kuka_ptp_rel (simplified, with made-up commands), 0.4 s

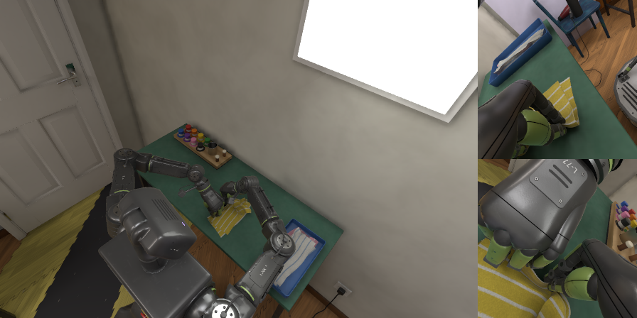R joints 76 0 -83 65 94 -60 -36, 472 155 31, 0 -3 -100, -9 100 -3, 0, tips 15 43 126, 27 48 125, 5 51 127, -13 47 122, -28 49 109. L joints 76 61 -90 116 104 -52 -44, 372 153 30, 0 -2 -100, -2 100 -2, 0, tips 12 -39 125, 17 -51 125, 5 -51 126, -12 -47 122, -28 -49 110. Torso joints 332. Base. Camera -64 -327 1076, 54 43 -72, 66 -75 5

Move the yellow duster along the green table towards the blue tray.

R: PTP_REL {A1 0.18, A2 -0.67, A3 0.11, A4 -0.57, A5 -0.03, A6 -0.12, A7 0.15}
R: GRIP(33.1)
R: SET_thumb({thumb_x -1.3, thumb_y -46.0, thumb_z 8.4})
R: SET_index({index_x 0.8, index_y 35.3, index_z 4.9})
R: SET_middle({middle_x -1.0, middle_y 29.6, middle_z 3.2})
R: SET_ring({ring_x 0.5, ring_y 20.9, ring_z 0.5})
R: SET_little({little_x -0.7, little_y 22.2, little_z 0.0})
L: GRIP(0.5)
